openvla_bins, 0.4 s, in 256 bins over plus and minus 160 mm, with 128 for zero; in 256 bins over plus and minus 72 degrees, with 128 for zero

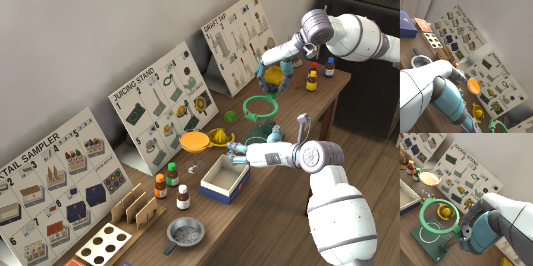R 246 -158 1705, 2 77 64, -96 -17 23, 30, tips 21 32 153, 33 83 155, 8 83 154. L 155 18 1448, -12 -31 94, 92 -39 -1, 119, tips 21 14 152, 30 -130 154, 6 -130 154. Base. Camera 1163, 0 -78 -63

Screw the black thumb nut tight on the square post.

128 128 127 127 71 83 72 128 132 128 128 126 128 129 126 128 128 128 128 128 128 128 255 128 128 128 128 128 128 128 128 128 128 128 128
